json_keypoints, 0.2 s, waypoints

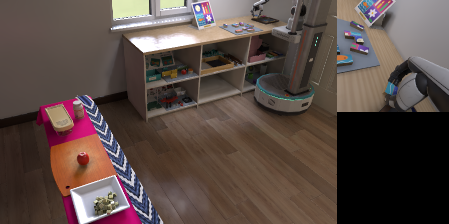R 651 -13 87, 0 -1 -100, 80 60 0, 35, tips 21 38 176, 34 94 178, 9 95 178, -15 61 80, -31 59 72. Base. Camera -2009 2561 1005, 74 -39 -54, -46 -89 1
{"arm": {"points": [650.8, -11.8, 207.0, 629.0, -29.4, 87.1, 672.9, 3.3, 86.8], "thumb": [21.0, 38.4, 176.5], "index": [33.7, 94.3, 178.4], "middle": [8.9, 94.5, 178.3], "ring": [-14.6, 61.0, 79.7], "little": [-31.2, 59.4, 72.3]}, "base": [0.0, 0.0, 0.000]}

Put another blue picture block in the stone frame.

{"arm": {"points": [648.2, -38.9, 202.5, 636.4, -55.7, 82.6, 659.1, -22.5, 82.4], "thumb": [22.5, 48.3, 174.7], "index": [33.2, 89.2, 177.3], "middle": [8.3, 89.1, 176.4], "ring": [-14.5, 60.7, 79.8], "little": [-30.3, 58.8, 72.8]}, "base": [0.3, -0.8, 0.001]}
